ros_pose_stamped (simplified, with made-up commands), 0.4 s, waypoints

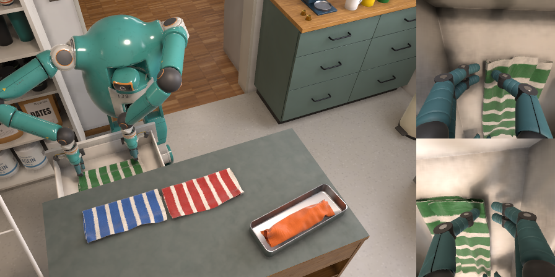R 272 -311 747, 1 0 -100, -100 1 -1, 20, tips 0 -19 145, 12 18 147, -12 18 146. L 270 -62 747, 1 0 -100, 100 -1 1, 20, tips 0 19 145, 12 -18 146, -12 -19 146. Base. Camera 1397 -86 2101, -62 21 -76, 33 94 -1
right_pose: {position: {x: 0.2724, y: -0.3114, z: 0.7473}, orientation: {x: -0.704, y: 0.710, z: -0.002, w: 0.003}}
right_gripper: {position: 0.0203}
right_thumb: {thumb_x: 0.0000, thumb_y: -0.0191, thumb_z: 0.1451}
right_index: {index_x: 0.0115, index_y: 0.0182, index_z: 0.1470}
right_middle: {middle_x: -0.0115, middle_y: 0.0184, middle_z: 0.1462}
left_pose: {position: {x: 0.2699, y: -0.0617, z: 0.7474}, orientation: {x: 0.710, y: 0.704, z: 0.006, w: 0.004}}
left_gripper: {position: 0.0204}
left_thumb: {thumb_x: 0.0000, thumb_y: 0.0192, thumb_z: 0.1453}
left_index: {index_x: 0.0115, index_y: -0.0180, index_z: 0.1465}
left_middle: {middle_x: -0.0115, middle_y: -0.0185, middle_z: 0.1461}
base: {forward: 0.0000, left: 0.0000, turn_left: 0.000}

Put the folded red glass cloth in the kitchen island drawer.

right_pose: {position: {x: 0.2859, y: -0.3102, z: 0.8057}, orientation: {x: -0.704, y: 0.710, z: 0.006, w: -0.003}}
right_gripper: {position: 0.0201}
right_thumb: {thumb_x: 0.0000, thumb_y: -0.0193, thumb_z: 0.1454}
right_index: {index_x: 0.0115, index_y: 0.0180, index_z: 0.1470}
right_middle: {middle_x: -0.0115, middle_y: 0.0191, middle_z: 0.1465}
left_pose: {position: {x: 0.2830, y: -0.0619, z: 0.8053}, orientation: {x: 0.710, y: 0.704, z: 0.004, w: -0.003}}
left_gripper: {position: 0.0199}
left_thumb: {thumb_x: 0.0000, thumb_y: 0.0193, thumb_z: 0.1454}
left_index: {index_x: 0.0115, index_y: -0.0178, index_z: 0.1465}
left_middle: {middle_x: -0.0115, middle_y: -0.0186, middle_z: 0.1463}
